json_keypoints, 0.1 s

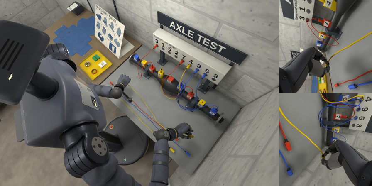R 474 -318 123, 40 -66 -64, 79 60 -12, 3, tips 15 35 124, 16 60 125, 7 45 63, -10 43 55, -22 42 51. L 289 224 116, -13 55 -82, -91 -39 -12, 3, tips 15 -34 124, 16 -58 125, 7 -45 63, -10 -43 56, -22 -42 50. Base. Camera 270 -334 1027, 7 42 -91, 88 -46 -14
{"right": {"points": [426.7, -239.4, 199.9, 465.5, -324.8, 124.2, 483.3, -311.3, 121.4], "thumb": [15.3, 35.1, 124.0], "index": [16.0, 59.8, 124.7], "middle": [6.5, 45.3, 62.7], "ring": [-10.1, 43.2, 55.5], "little": [-22.1, 42.2, 50.9]}, "left": {"points": [303.9, 157.4, 214.9, 278.1, 219.3, 114.8, 299.2, 228.3, 117.6], "thumb": [15.5, -33.7, 123.6], "index": [16.5, -58.4, 124.7], "middle": [6.7, -45.1, 62.5], "ring": [-10.0, -43.3, 55.6], "little": [-21.8, -42.1, 50.4]}, "base": [0.0, 0.0, 0.000]}

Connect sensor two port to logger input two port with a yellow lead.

{"right": {"points": [420.4, -197.7, 229.1, 467.9, -279.6, 154.7, 481.7, -265.7, 150.9], "thumb": [16.6, 42.1, 122.2], "index": [16.9, 53.6, 122.7], "middle": [6.5, 45.3, 62.6], "ring": [-10.2, 43.5, 55.3], "little": [-21.7, 42.2, 50.9]}, "left": {"points": [312.6, 172.5, 245.9, 294.8, 223.9, 138.5, 312.2, 233.1, 141.8], "thumb": [16.4, -40.5, 121.7], "index": [17.3, -52.2, 122.7], "middle": [6.7, -45.1, 62.4], "ring": [-10.1, -43.6, 55.4], "little": [-21.1, -41.3, 50.9]}}
